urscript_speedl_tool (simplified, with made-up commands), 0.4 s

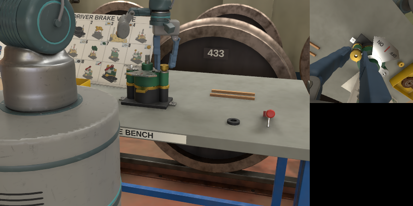R 19 265 1117, 0 100 -1, -99 0 -10, 29. Camera 1251, 0 33 94, 100 -1 0

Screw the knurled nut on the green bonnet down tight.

speedl(in_tool([-0.016, -0.004, 0.000, 0.00, 0.01, 1.13]), a=5)
rq_move(210)
